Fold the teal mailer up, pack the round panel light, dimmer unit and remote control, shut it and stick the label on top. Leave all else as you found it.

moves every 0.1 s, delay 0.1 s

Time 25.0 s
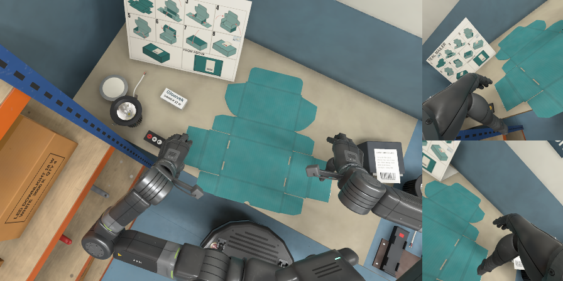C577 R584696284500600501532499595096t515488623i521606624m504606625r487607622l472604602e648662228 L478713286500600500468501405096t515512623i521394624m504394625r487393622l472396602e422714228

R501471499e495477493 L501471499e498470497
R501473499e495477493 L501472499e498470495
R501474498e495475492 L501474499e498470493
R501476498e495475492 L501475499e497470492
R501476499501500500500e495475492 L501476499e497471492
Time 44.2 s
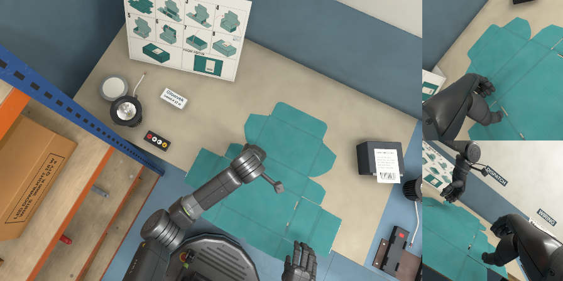C577 R562728215525572565527431567054t515513625i521582625m504583625r488584622l473586609e561719090 L534733282480595476442469425047t515485625i521422626m504424625r488424622l473422609e467703234

R474511487512498495500t500501500i500499500m500499500e491492486 L519504498497503502500t500495500i500505500m500504500r500504500l500504500e515488506
R473511487513498495500i500499500m500499500l500498500e516496495 L521505497496503503500t500495500i500506500m500505500r500504500l500504500
R473512487515498495500m500499500r500499500e524500502 L522505497496504503500t500495500i500505500m500504500r500504500l500504500
R473515487516498495500t500498500m500498500r500499500 L523505497497504503500t500495500i500505500m500505500r500505500l500505500
R478524492514498495500 L520507498498503502500t500495500i500504500l500504500
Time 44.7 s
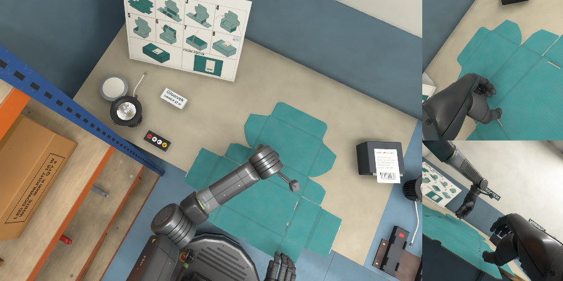C577 R549733208528554580518416550051t515515625i521580625m504581625r488581622l473582609e557716084 L544735280474592471439461431033t515479625i521431626m504431626r488430622l473428609e476697238

R484535497512499496500 L517508498498502501500t500495500i500504500m500503500r500503500l500504500
R492539502509499497500 L512509499t500498500i500501500m500501500
R497535504506499498500 L508508499t500491498i500505499m500503499
R500523504503500499500 L504504500t500499500i500501500m500501500
L501501500t500493498i500504499m500502499
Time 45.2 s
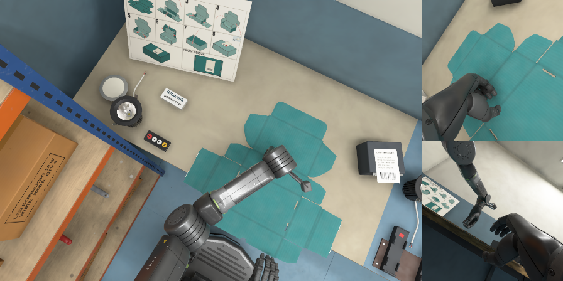C577 R542748207529535589511406533050t515514625i521580625m504579625r488580622l473582609e561721095 L551739279471591469438458434022t516472624i521435625m504435625r488435622l472433609e484693237

R499501500500500500500 Lt499501500i500499500m500499500
Li500499500
Lt500503501
Lt500502501
hold
R500500501 L500501501
